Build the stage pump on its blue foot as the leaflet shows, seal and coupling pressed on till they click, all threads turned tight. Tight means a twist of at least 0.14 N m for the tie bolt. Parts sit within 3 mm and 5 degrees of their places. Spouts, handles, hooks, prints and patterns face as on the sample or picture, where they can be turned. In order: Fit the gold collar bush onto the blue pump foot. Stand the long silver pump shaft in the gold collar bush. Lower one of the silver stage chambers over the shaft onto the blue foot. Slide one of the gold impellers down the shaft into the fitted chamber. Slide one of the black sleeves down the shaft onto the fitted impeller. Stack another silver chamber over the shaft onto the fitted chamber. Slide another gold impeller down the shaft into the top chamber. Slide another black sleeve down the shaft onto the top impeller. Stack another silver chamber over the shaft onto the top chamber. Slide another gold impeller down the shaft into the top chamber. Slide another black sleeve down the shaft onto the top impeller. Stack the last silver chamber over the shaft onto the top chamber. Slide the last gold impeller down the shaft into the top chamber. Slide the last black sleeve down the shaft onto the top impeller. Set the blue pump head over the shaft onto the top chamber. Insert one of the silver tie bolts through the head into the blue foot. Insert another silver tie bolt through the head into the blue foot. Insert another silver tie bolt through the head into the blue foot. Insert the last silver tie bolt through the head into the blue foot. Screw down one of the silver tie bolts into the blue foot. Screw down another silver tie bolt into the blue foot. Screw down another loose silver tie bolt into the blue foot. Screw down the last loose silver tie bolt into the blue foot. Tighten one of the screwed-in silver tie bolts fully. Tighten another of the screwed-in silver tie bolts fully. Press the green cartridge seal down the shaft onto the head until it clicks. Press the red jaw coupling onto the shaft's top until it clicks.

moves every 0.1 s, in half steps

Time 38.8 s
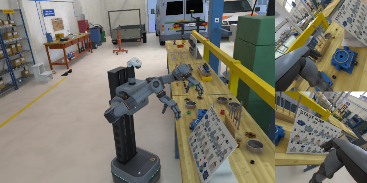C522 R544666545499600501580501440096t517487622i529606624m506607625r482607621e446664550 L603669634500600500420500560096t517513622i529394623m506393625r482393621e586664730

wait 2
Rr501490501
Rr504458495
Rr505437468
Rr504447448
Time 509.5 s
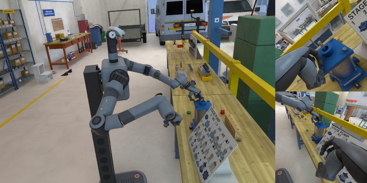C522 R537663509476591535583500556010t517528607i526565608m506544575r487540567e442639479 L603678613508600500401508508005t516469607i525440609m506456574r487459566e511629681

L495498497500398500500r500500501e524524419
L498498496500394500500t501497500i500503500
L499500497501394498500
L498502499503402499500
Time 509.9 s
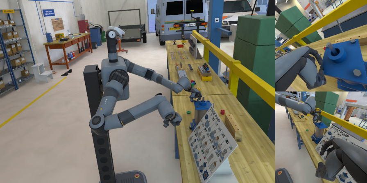C522 R536663509477591535583500556010t517528607i526565608m506544575r487540567e442638479 L602677613506600504422507438005t517469607i525439609m506456575r487459567e516634662

L497500501503440499500t500497500i500505500
L497500501502482501500t500497500
L498500503500502500500
L498500503500512500500t500497500i500501500e501496519
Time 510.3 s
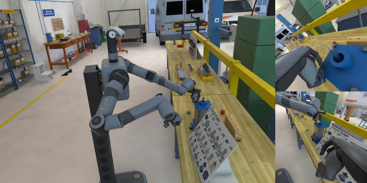C522 R537663509476591535583500556010t517528607i526565608m506544575r487540567e442638479 L602678613505600506440508421001t517467608i525443609m506456575r487459567e518634653

L501502503500544500500t500497499i499504498r500500499
L503502502500580500500t500497498m500500498r500500498
L503502502500596500500t501496498i500505497m500500497r500500497e476494604
L503502502500600500500m500500498r500500498
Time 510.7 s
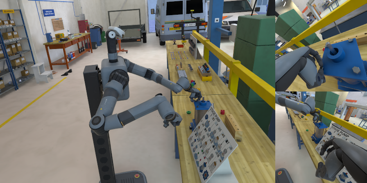C522 R536663509477591535583500556010t517528607i526565608m506544575r487540567e442638479 L602678613507600504409508458001t517467607i525443609m506456573r487459565e515633669

L504502500500600500500t501498500i500501500m500500501r500500501
L504500500500594500500t500500501i500499500m500500502r500500502
L502500501500560500500t500501500i500498500m500500502e489476542
L500498500498526499500t499502500i500497500
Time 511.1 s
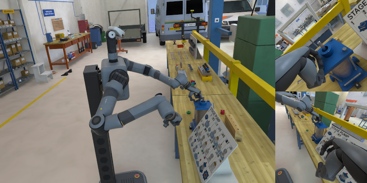C522 R536663509477591535583500556010t517528607i526565608m506544575r487540567e442638479 L603677613508600500402508518001t517467608i525443609m506456574r487459566e511628683

L500498500t499503500i500497500
Lt500505500i501493500
Lt501503500
hold
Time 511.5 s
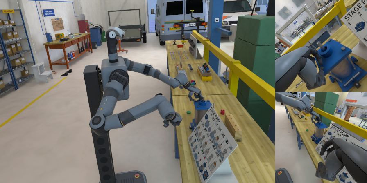C522 R537663509476591535583500556010t517528607i526565608m506544575r487540567e442639479 L603677613508600499403508522009t517471608i525436609m506456575r487459566e511628684

L500500500500492500500i500499500
L498500499499456502500
L498500499499416502500
L497500498500398500500e527524418
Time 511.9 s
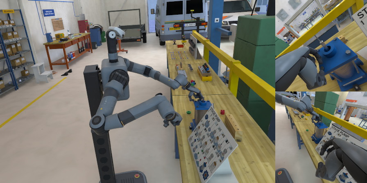C522 R537663509476591535583500556010t517528607i526565608m506544575r487540567e442639479 L602677613507600500401507491010t517472608i526435609m506456575r487459566e512631678

L495500497503394499500t500497500i500503500
L497500498503394499500t500495500i500505500
L498502499503402499500
L500502500503440499500i500505500
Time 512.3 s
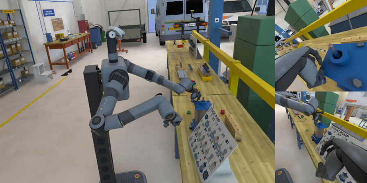C522 R537663509476591535583500556010t517528607i526565608m506544575r487540567e442638479 L602678613505600505434507425004t517468608i525439609m506456575r487459566e517634656

L500500500503482499500i500505500
L498500503500504500500t500501499i500503499e502494508
L498498503500514500500t501498498i500504498m500500499r500500499
L501500503500544500500i500504498m500500498r500500498
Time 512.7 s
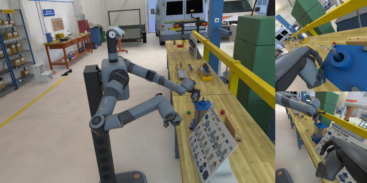C522 R536663509476591535583500556010t517528607i526565608m506544575r487540567e442638479 L602678613505600506437508423001t517467607i525443609m506456574r487459566e518633654

L503502502500578500500t500496499m500500497
L503500502500596500500i500504498m500500497r500500497e476496604
L503500502500600500500r500500498
L504502500499600502500t501499499i500501499m500500501r500500501e476476585
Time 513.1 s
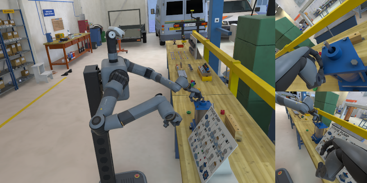C522 R536663509477591535583500556010t517528607i526565608m506544575r487540567e442639479 L603678613508600503403508476001t517467607i525444608m506456571r487459563e513632674

L503500499499592502500t500501500i500499500m500500502
L502498501498560499500t500502500i500498500
L500498500498518499500t500503500i500498500
L496498500500462500500t500505500i500494500m500500501
